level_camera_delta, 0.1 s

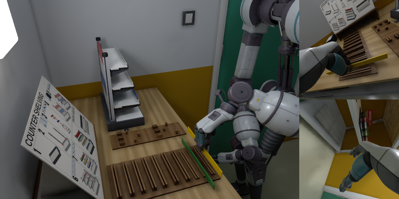R 432 1071 1107, -1 73 68, -100 -3 2, 119, tips 21 -14 152, 30 130 154, 6 130 154. L 199 606 703, -8 99 -6, 86 10 51, 0, tips 21 -50 153, 25 -68 155, 9 -54 84. Base. Camera 1534, -1 48 88, 100 3 0

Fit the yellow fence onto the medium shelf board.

R500500500t500500500i500500500m500500500 L475473530499502503500t501490497i501509497m500500497 B500500500
